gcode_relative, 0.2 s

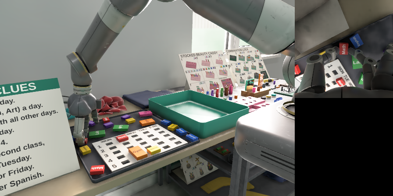R 622 375 34, 10 9 -99, 85 -53 4, 24, tips 0 -26 176, 30 124 158, 0 22 178, -30 121 160. Base. Camera -83 562 387, 79 -54 -29, -57 -82 -3

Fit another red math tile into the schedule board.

G91 G1 X0.0 Y0.1 Z1.0 A0.0 B0.0 C0.0 S9.2
M100 (index) 0.0 -3.0 2.5
M100 (ring) 0.0 -3.3 2.7
